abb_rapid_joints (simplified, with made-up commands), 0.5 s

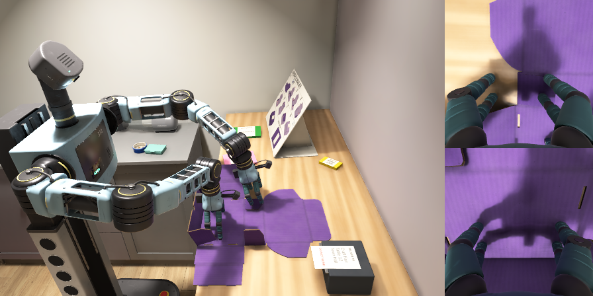R joints 89 17 -105 86 -91 75 -22, 473 -24 864, 2 0 -100, 3 -100 0, 112, tips 19 -64 131, 19 65 131, -19 66 130, -19 -65 131. L joints 89 19 -104 68 -98 70 -36, 606 108 880, 23 4 -97, 4 -100 -3, 75, tips 19 46 131, 19 -45 131, -19 -45 131, -19 41 131. Torso joints 685. Base. Camera 643 -847 1643, -13 85 -51, 99 9 -9
T_ROB_R: MoveAbsJ [89.2,17.2,-104.6,86.5,-90.6,74.5,-22.1], v10, fine, tool0;
T_ROB_R: g_MoveTo 111.7;
T_ROB_R: Set_thumb [18.5,-63.8,130.9];
T_ROB_R: Set_index [18.6,65.2,130.6];
T_ROB_R: Set_middle [-18.6,65.9,130.4];
T_ROB_R: Set_ring [-18.6,-64.6,130.9];
T_ROB_L: MoveAbsJ [89.2,19.1,-104.1,68.0,-97.8,69.8,-35.8], v10, fine, tool0;
T_ROB_L: g_MoveTo 75.4;
T_ROB_L: Set_thumb [18.9,46.5,130.8];
T_ROB_L: Set_index [18.6,-45.1,131.2];
T_ROB_L: Set_middle [-18.6,-45.3,131.0];
T_ROB_L: Set_ring [-18.6,41.2,130.7];
Set_torso [684.5];
Set_base [0.0,0.0,0.0];

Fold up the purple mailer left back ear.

T_ROB_R: MoveAbsJ [88.3,17.0,-105.6,86.1,-91.6,73.5,-22.0], v20, fine, tool0;
T_ROB_R: g_MoveTo 109.4;
T_ROB_R: Set_thumb [18.5,-62.7,131.3];
T_ROB_R: Set_index [18.6,62.5,131.6];
T_ROB_R: Set_middle [-18.6,61.9,131.3];
T_ROB_R: Set_ring [-18.6,-62.5,131.9];
T_ROB_L: MoveAbsJ [93.3,18.5,-101.9,68.6,-95.5,74.6,-36.0], v80, fine, tool0;
T_ROB_L: g_MoveTo 65.6;
T_ROB_L: Set_thumb [18.9,41.5,130.8];
T_ROB_L: Set_index [18.6,-39.0,131.0];
T_ROB_L: Set_middle [-18.6,-38.9,130.9];
T_ROB_L: Set_ring [-18.6,41.0,131.0];
Set_torso [683.2];
Set_base [0.0,-0.1,0.0];
